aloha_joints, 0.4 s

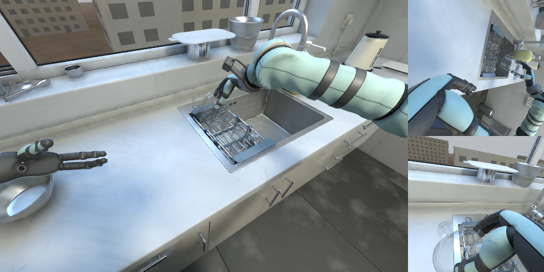R joints 96 54 -64 95 89 -68 103, 627 -39 207, 3 55 -83, 100 -8 -2, 58, tips 13 4 105, 18 75 106, 2 73 105. L joints -6 77 32 133 149 -58 126, 378 216 259, 8 -96 26, -45 20 87, 81, tips 12 11 103, 18 -89 104, 4 -89 106. Torso joints 174. Base. Head 0 32. Camera 197 1 473, 72 0 -70, 0 -100 0
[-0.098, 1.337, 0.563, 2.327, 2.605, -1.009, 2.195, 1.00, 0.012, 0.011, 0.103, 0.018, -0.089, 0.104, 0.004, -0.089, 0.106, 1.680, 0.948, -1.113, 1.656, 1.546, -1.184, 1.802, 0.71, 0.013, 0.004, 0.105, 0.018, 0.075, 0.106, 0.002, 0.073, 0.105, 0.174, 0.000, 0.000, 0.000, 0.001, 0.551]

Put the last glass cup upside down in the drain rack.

[-0.095, 1.337, 0.561, 2.324, 2.609, -1.012, 2.194, 1.00, 0.013, 0.012, 0.102, 0.018, -0.089, 0.105, 0.004, -0.089, 0.106, 1.745, 0.840, -1.224, 1.419, 1.569, -1.361, 1.656, 0.53, 0.014, 0.039, 0.099, 0.017, 0.050, 0.103, 0.003, 0.061, 0.103, 0.174, 0.000, 0.000, 0.000, 0.003, 0.552]
